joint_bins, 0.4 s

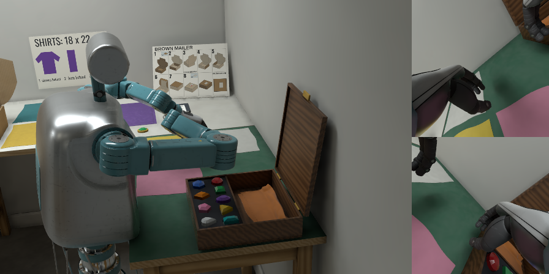R joints 90 7 -91 114 38 -108 105, 451 28 102, 14 -3 -99, 99 -9 14, 29, tips 15 25 124, 21 68 125, 4 69 125. L joints 81 66 -81 137 37 -73 72, 467 220 103, 14 -3 -99, -99 9 -14, 29, tips 15 -25 124, 21 -69 125, 4 -69 125. Torso joints 269. Base. Camera -109 -1435 899, 32 86 -41, 93 -37 -5

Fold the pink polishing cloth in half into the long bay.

124 106 124 98 139 146 125 78 128 128 128 128 128 128 128 128 128 122 153 125 121 146 146 110 77 128 128 128 128 128 128 128 128 128 127 128 128 128
